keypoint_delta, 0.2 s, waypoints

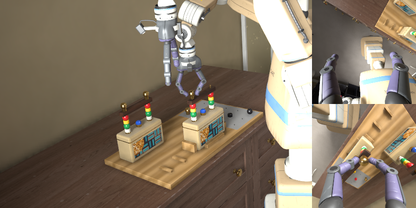R 62 606 1508, 1 100 0, -100 1 5, 23, tips 0 -20 145, 0 19 146. L 0 384 1130, 0 100 0, 19 0 98, 126, tips 0 75 146, 0 -74 147. Base. Camera 858, -5 39 92, 99 12 0

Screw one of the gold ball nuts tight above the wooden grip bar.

R501499501499501523500501477t500499500i500501500 L500500500499500500499500500 B500500500
